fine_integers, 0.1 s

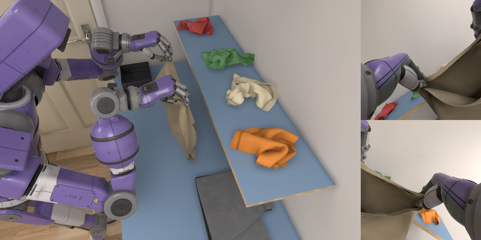R 539 -73 1219, 67 9 -74, 73 10 67, 0, tips 15 37 125, 22 49 125, 5 52 127, -12 47 122. L 538 135 1219, 67 -8 -74, -73 9 -67, 0, tips 16 -36 124, 21 -48 125, 5 -48 126, -13 -47 121. Base. Camera 440 -557 1700, 12 64 -76, 98 -22 -3
53937,-7319,121874,16860,19216,7419,0,1469,3678,12537,2178,4932,12537,503,5231,12692,-1226,4719,12205,53840,13513,121866,-16913,19111,-7388,0,1586,-3575,12421,2093,-4787,12476,482,-4811,12567,-1256,-4662,12116,0,0,0

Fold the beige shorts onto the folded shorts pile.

53879,-7297,124615,16589,19056,7777,0,2091,8014,10125,1831,2459,11251,476,3632,11791,-1221,4701,12197,53780,13505,124605,-16612,18959,-7682,0,2028,-7472,10221,1796,-2541,11193,502,-3472,11774,-1259,-4666,12119,7,9,0
